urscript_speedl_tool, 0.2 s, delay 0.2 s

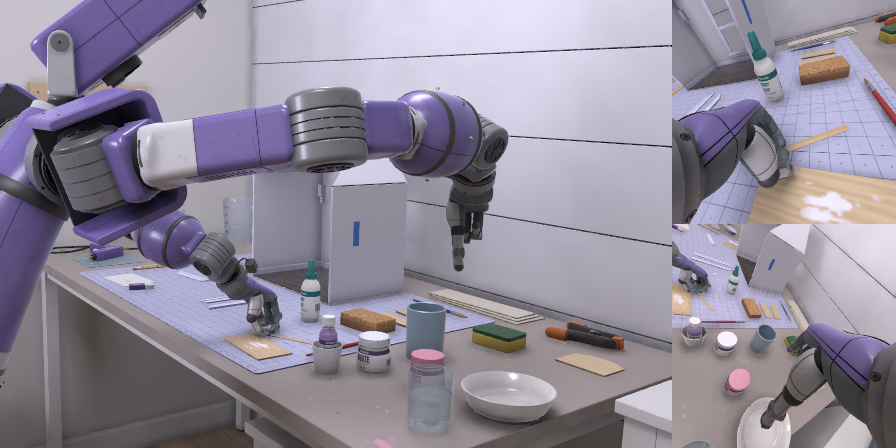R 206 240 1222, 0 100 0, 14 0 99, 72, tips 15 -12 123, 15 106 124, 6 44 74, -10 40 66. L -122 482 1534, 26 96 -13, -44 0 -90, 0, tips 18 -34 106, 19 -55 108, 6 -43 74, -10 -40 66. Camera 482, 0 16 99, 100 -3 0

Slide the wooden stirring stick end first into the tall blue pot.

speedl(in_tool([0.000, 0.000, 0.000, 0.00, 0.00, 0.00]), a=5) # right
rq_move(65) # right
set_thumb([0.000, 0.000, 0.000]) # right
set_index([0.000, 0.000, 0.000]) # right
set_middle([0.000, 0.000, 0.000]) # right
set_ring([0.000, 0.000, 0.000]) # right
speedl(in_tool([-0.001, 0.005, 0.005, 0.00, 0.00, 0.00]), a=5) # left
rq_move(255) # left
set_thumb([0.000, 0.000, 0.000]) # left
set_index([0.000, 0.005, 0.001]) # left
set_middle([0.000, -0.001, -0.012]) # left
set_ring([0.000, -0.001, -0.012]) # left
